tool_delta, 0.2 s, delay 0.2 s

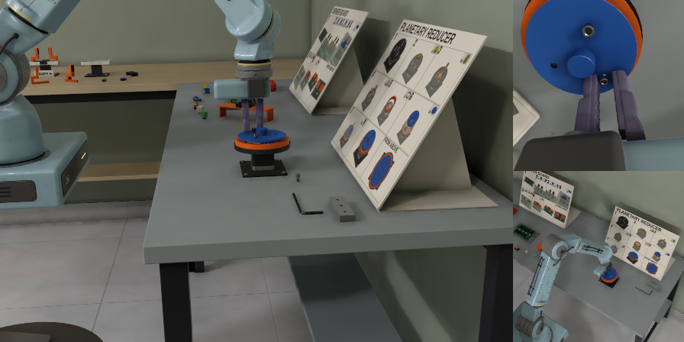R -6 264 1174, 1 100 0, -100 1 -5, 13. Camera 349, -1 29 96, 100 2 0

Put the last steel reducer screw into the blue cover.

R503497482500500483503
